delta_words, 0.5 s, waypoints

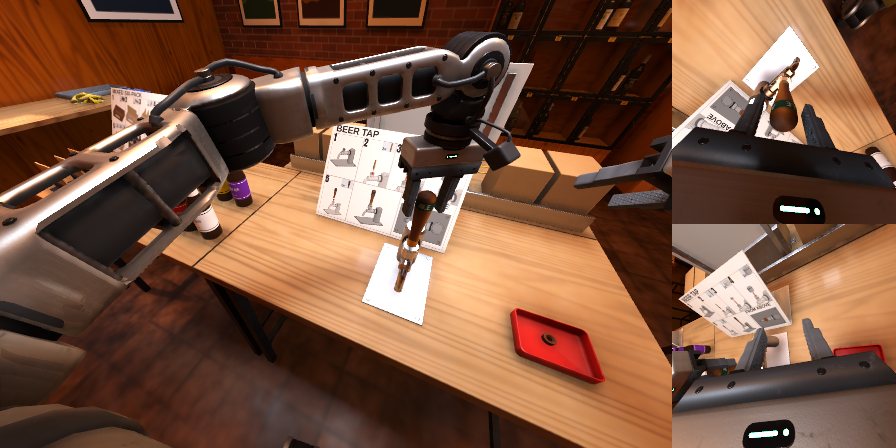R 390 181 274, -3 67 74, 88 37 -30, 50. L 159 246 322, 0 100 0, -99 0 -17, 53. Base. Camera 495, 0 67 75, 100 0 0

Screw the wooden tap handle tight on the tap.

R up 1 tipaway 0 L left 20 up 60 away 10 tipaway 4 tipright 3 B500500500
